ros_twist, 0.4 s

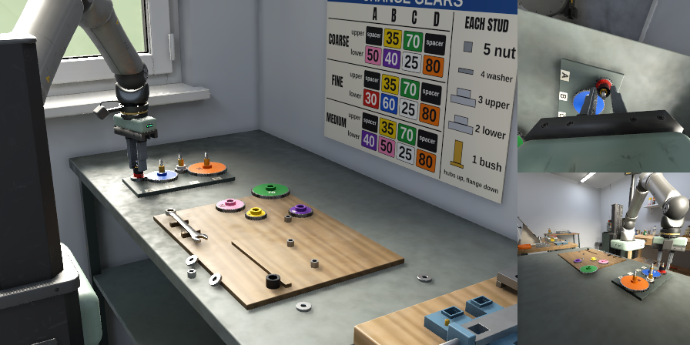R 527 -367 52, 0 0 -100, 95 33 0, 24. Base. Camera -875 54 506, 84 -45 -32, -48 -88 -1

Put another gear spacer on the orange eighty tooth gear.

twist: {linear: {x: 0.000, y: 0.000, z: 0.021}, angular: {x: 0.00, y: 0.00, z: 0.00}}
gripper: {position: 0.038}
cmd_vel: {linear: {x: 0.000, y: 0.000}, angular: {z: 0.000}}
